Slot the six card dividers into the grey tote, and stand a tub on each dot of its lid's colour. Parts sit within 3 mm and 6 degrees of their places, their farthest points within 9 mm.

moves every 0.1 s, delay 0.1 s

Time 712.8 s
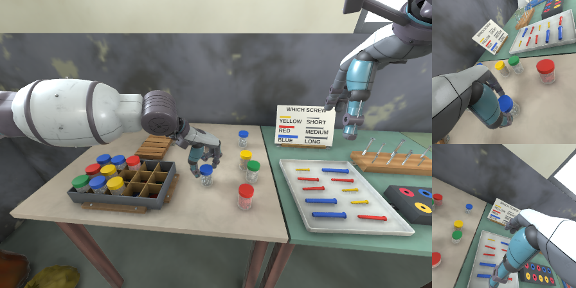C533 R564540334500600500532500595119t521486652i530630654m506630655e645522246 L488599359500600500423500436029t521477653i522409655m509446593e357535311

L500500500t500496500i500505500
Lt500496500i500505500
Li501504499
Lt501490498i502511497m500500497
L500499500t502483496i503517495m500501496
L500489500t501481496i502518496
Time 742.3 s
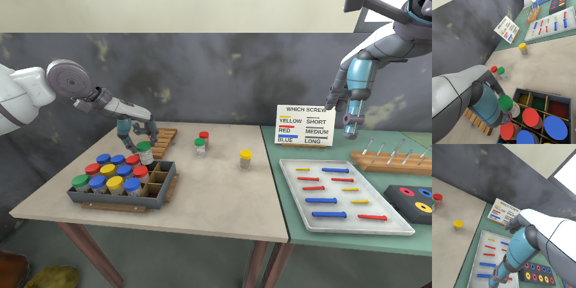C533 R564540334500600500532500595119t521486652i530630654m506630655e645522246 L435583369500600500423500436022t521472653i523414655m508445578e332540277

L500531500
L500527500
L500519500
L500510500
L500505499
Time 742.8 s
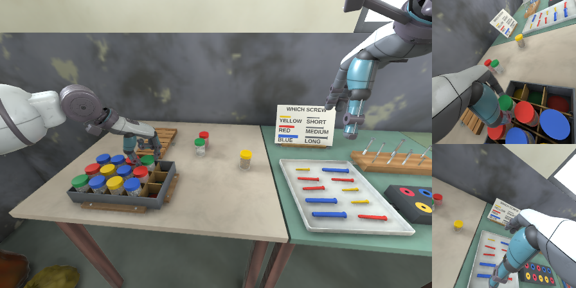C533 R564540334500600500532500595119t521486652i530630654m506630655e645522246 L435596369500600500423500436022t521472653i523414655m508445578e331542276

L500504499t503481496
hold
hold
L500501500500499500500t502486497i502514497
Lt501495499i501505499
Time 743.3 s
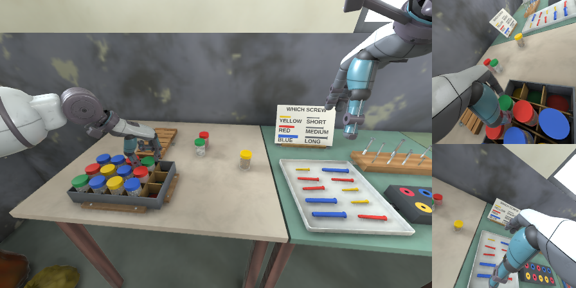C533 R564540334500600500532500595119t521486652i530630654m506630655e645522246 L435598369500600500423500436023t521473653i523414655m508445578e331542276

Lt499500500i500499500
Lt500501500
Li500499500
Lt500501500
Lt500503500i499498500
L500498500t500506500i499492500m500501504
L500489501t500509500i499489500m500500507
L502480502t500506500m500500507
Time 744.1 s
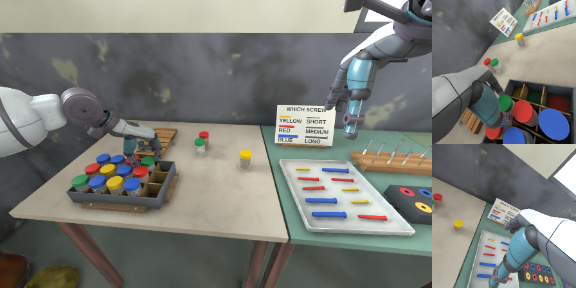C533 R564540334500600500532500595119t521486652i530630654m506630655e645522246 L435598369500600500424500436030t521477653i522409655m508445579e331542276

L510476510500501500500i500496500m500500508
L519477519500503500500m500500507
Re500500501 L528486529500505500500m500500506e521487537
L534496535500506500500m500500503e527489544
L536503537500506500500t500499500
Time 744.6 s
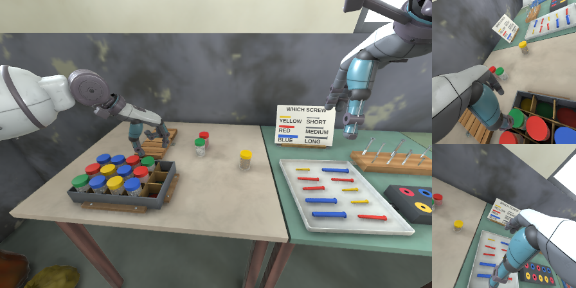C533 R564540334501600500532500595119t521486652i530630654m506630655e645522246 L442587376500600500421500439040t521484653i522401655m508445591e336537286

L536503537500505500500
L536503536501505500500
L536503536501506499500
L536503536501506499500e537496537
L536504537501506500500e539498537
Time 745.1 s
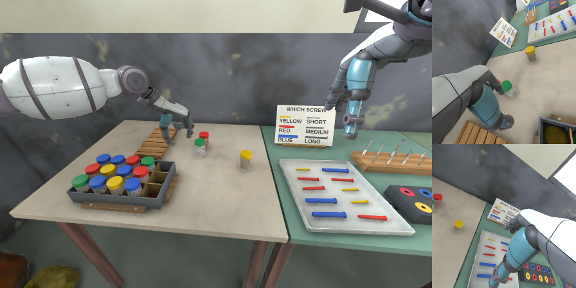C533 R564540334501600500532500595119t521486652i530630654m506630655e645522246 L461588395500600499415500448039t521483653i522401655m508445593e354531308

L536504537501506500500e541499534
Re500500500 L535503535501505500500e541501531
L528503528501504500500
L520501521501503500500
L509501511501502500500
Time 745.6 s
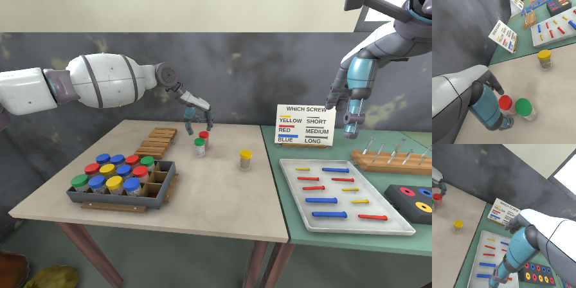C533 R563540334501600500532500595119t521486652i530630654m506630655e644522246 L480590413500600499410499457039t521483653i522401655m508445593e375531325

hold
hold
hold
L501512501t500498500i500502500
L502523502t500495500i500505500
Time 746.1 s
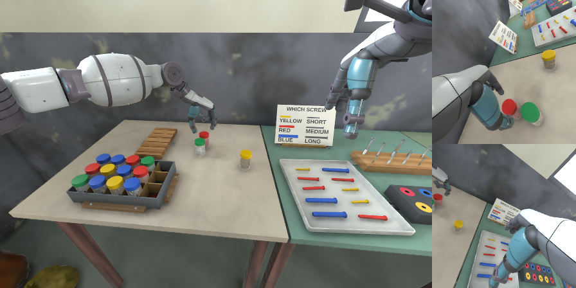C533 R564540334501600500532500595119t521486652i530630654m506630655e645522246 L482590416500600500409500458039t521483653i522401655m508445593e379531328

L501522501
L500512500t500496500i500505500
L499504500t500496500i500506500
Li500506500
L500500500t500496500i500506500
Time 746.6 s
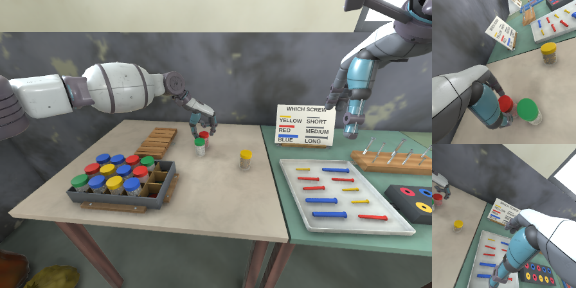C533 R564540334500600500532500595119t521486652i530630654m506630655e645522246 L483598417500600500409500458030t521477653i522408655m508445593e380534328

Lt500496500i501506500
Lt500496500i501506500
Lt501498500i501504499
Lt501491498i501511497m500500497
L500498500t501483497i502517496m500501496
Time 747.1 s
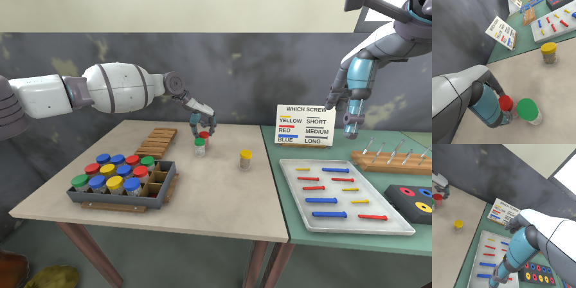C533 R564540334500600500532500595119t521486652i530630654m506630655e645522246 L483598417500600500409500458025t521475653i523414655m508445593e379534328

L500489500t501480496i502518496
L500476500t502480496i503518496m500500496
L500460499i503519495m500500496
L498452495500499500500m500500496e496483496
L492456482500498500500m500500496e484486488
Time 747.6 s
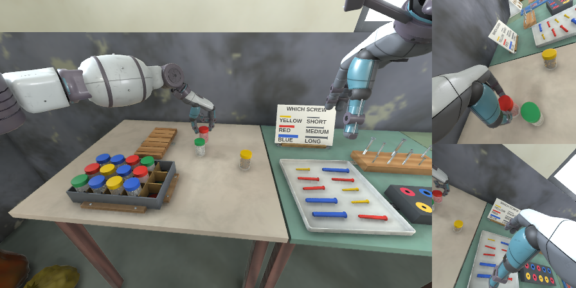C533 R564540334500600500532500595119t521486652i530630654m506630655e645522246 L482589417500600500409500458022t521473653i523415655m509446586e379530327

L485469469500497500500
L479484458500496500500m500500496
L477494453499496500500
L476500451499495500500m500499497
L477501451499495500500e463508468
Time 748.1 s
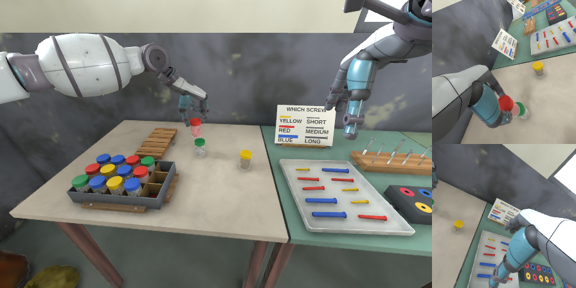C533 R564540334500600500532500595119t521486652i530630654m506630655e645522246 L475575400500600501412500453022t521473653i523415655m509446581e365525317

L477502450499496500500e464510466
L477503450499496500500e465510464
L476502450499495500500e467513463
L476501450499495500500
L476501450499496500500
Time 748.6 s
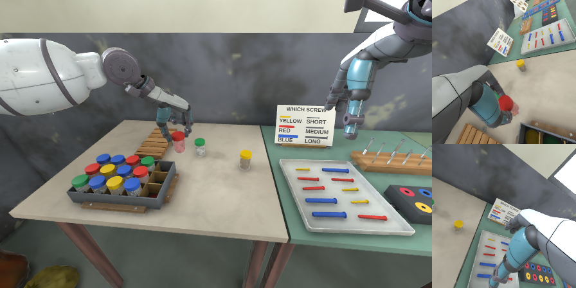C533 R564540334500600500532500595119t521486652i530630654m506630655e645522246 L462576374500600501416501445023t521473653i523415655m509445579e345530297

L477501451499496500500
L477502451498495500500
L478502452498495500500
L481501460499496501500
L486501471
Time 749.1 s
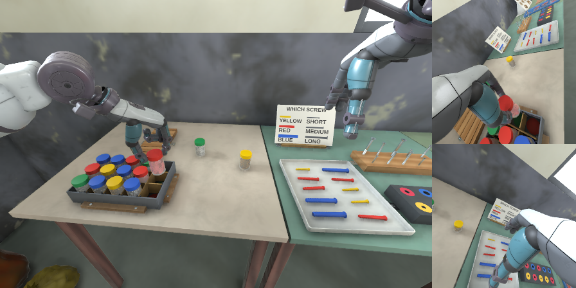C533 R564540334500600500532500595119t521486652i530630654m506630655e645522246 L450576348501600501422501438023t521473653i523415655m509445579e331540275

L493501485499499500500
L498501496
hold
hold
L500510501
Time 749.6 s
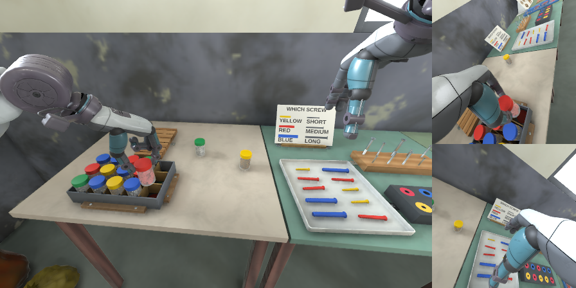C533 R564540334500600500532500595119t521486652i530630654m506630655e645522246 L446577340501600500423501436023t521473653i523415655m509445579e328544268

L500521502
L499530501
L500532500
L500531499
L500527499
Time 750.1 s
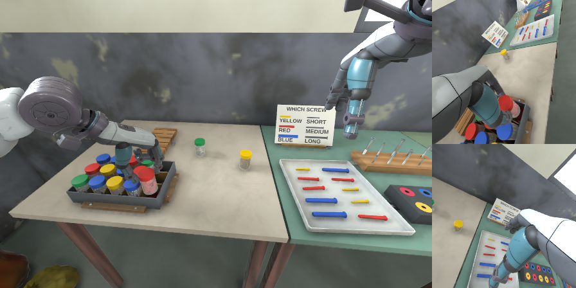C533 R564540334500600500532500595119t521486652i530630654m506630655e645522246 L446588340500600500423500436023t521473653i523415655m509445579e327545267

L500519500
L500511501
L500506500
L500503500
hold
